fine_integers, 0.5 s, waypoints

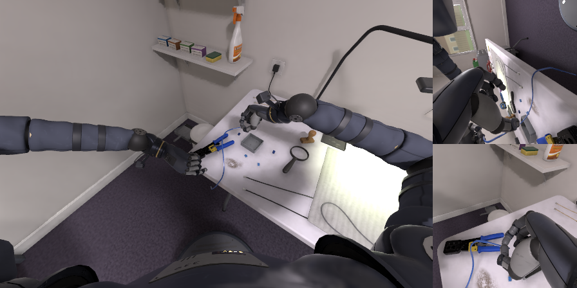R 511 -143 921, -1 50 -87, 100 2 0, 0, tips 18 38 107, 19 51 108, 7 45 65, -10 42 57, -22 41 52. L 416 29 846, 37 -73 -57, 89 45 0, 39, tips 15 -10 125, 15 -84 125, 6 -44 74, -10 -40 66, -21 -39 60. Base. Head -6 52. Camera 125 -8 1320, 62 -6 -78, -10 -100 0
51105,-14262,92127,-19076,-19410,-5065,0,1768,3778,10672,1921,5095,10772,651,4475,6454,-1017,4240,5736,-2175,4128,5175,41609,2944,84588,11849,19141,-6106,3921,1537,-979,12486,1534,-8425,12546,608,-4375,7439,-958,-4048,6565,-2100,-3867,5982,0,0,0,-986,9015

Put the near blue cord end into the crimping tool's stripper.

51082,-14245,92146,-19074,-19410,-5067,29,1851,4197,10423,2007,4662,10498,648,4492,6469,-1046,4180,5722,-2140,4129,5163,41754,3127,86495,10025,20883,-6940,2252,1537,-2021,12491,1531,-6980,12554,610,-4377,7450,-962,-4058,6482,-2076,-3860,5985,0,0,4,-979,9016
